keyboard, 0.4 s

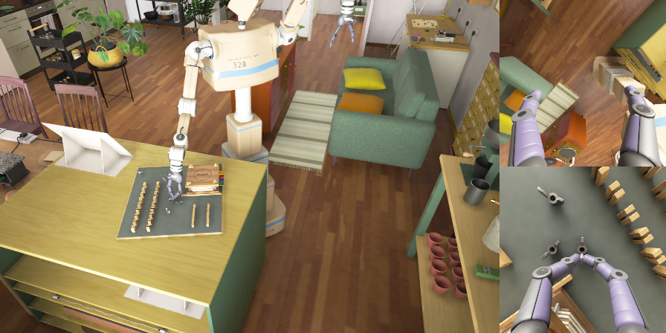R -407 1211 1270, -17 95 -25, -82 0 57, 0, tips 0 -10 145, 0 6 146. L 477 626 1810, 0 100 0, -89 0 -46, 126, tips 0 75 146, 0 -74 147. Base. Camera 1241, -1 63 78, 100 1 0

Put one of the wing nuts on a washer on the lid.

R> d1 r8
